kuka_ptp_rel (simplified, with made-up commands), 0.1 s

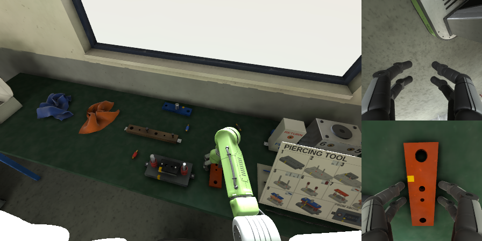R joints -3 -18 54 60 41 -119 145, 465 -174 865, 0 1 -100, -19 -98 -1, 69, tips 19 -43 146, 18 43 146, -18 43 146, -18 -43 147. L joints 99 -16 14 46 140 52 138, -23 365 574, -31 -1 -95, -60 -78 20, 39, tips 18 28 147, 18 -28 146, -18 -28 146, -18 28 147. Torso joints 803. Base. Head 0 50. Camera 108 1 1646, 64 0 -77, 0 -100 0

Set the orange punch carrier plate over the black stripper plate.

R: GRIP(54.2)
L: GRIP(39.9)
